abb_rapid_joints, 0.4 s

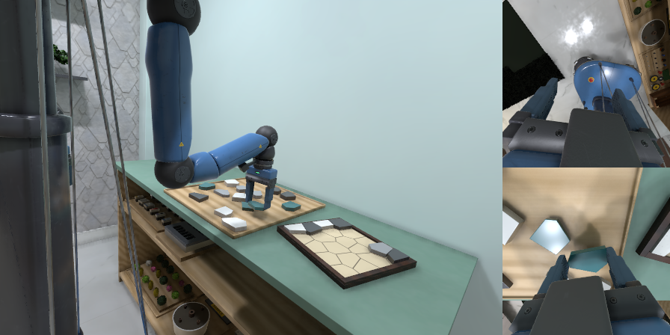R joints 54 -3 116 0 -113 -14, 272 -475 820, 0 1 -100, -64 -77 -1, 67. L joints 2 -17 127 0 -111 -2, 321 225 817, 0 0 -100, 0 -100 0, 94. Torso joints 657. Base. Camera -563 -367 1133, 97 -8 -23, -6 -99 11
T_ROB_R: MoveAbsJ [53.8,-3.4,115.7,0.5,-112.6,-14.1], vmax, fine, tool0;
T_ROB_R: g_MoveTo 66.8;
T_ROB_L: MoveAbsJ [2.3,-16.7,127.4,0.0,-110.7,-2.3], vmax, fine, tool0;
T_ROB_L: g_MoveTo 94.0;
Set_torso [656.9];
Set_base [0.0,0.0,0.0];

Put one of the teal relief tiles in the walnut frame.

T_ROB_R: MoveAbsJ [71.5,5.9,104.9,-0.3,-111.1,-61.5], vmax, fine, tool0;
T_ROB_R: g_MoveTo 57.5;
T_ROB_L: MoveAbsJ [2.2,-16.7,127.4,0.0,-110.7,-2.2], vmax, fine, tool0;
Set_base [0.1,0.1,0.0];
